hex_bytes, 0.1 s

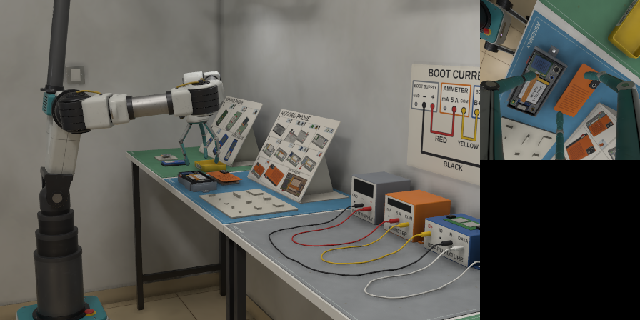R -140 431 2243, 11 99 4, 91 -12 40, 111, tips 0 -62 200, 53 31 200, -53 31 200. Base. Camera 518, 0 19 98, 100 0 0

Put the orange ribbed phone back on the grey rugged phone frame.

7E58F888B85380C800501800800800800800800800800800800800800
